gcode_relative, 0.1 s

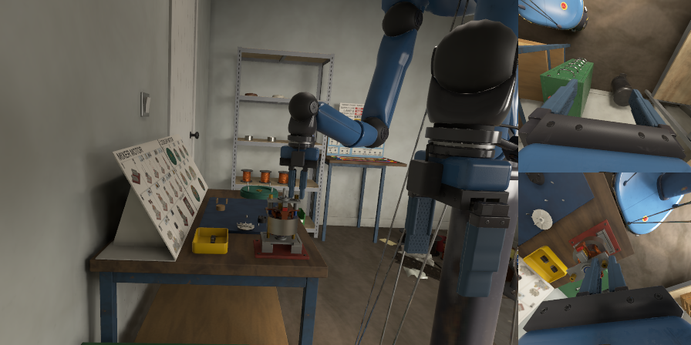R 419 17 161, 0 0 -100, -95 30 0, 17. L 345 510 201, 0 0 -100, 0 100 0, 94. Base. Camera 589 849 350, -8 -98 -16, -100 7 6

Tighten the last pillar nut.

T1 G91 G1 X0.0 Y0.0 Z0.7 A0.0 B0.0 C12.5 S17.0
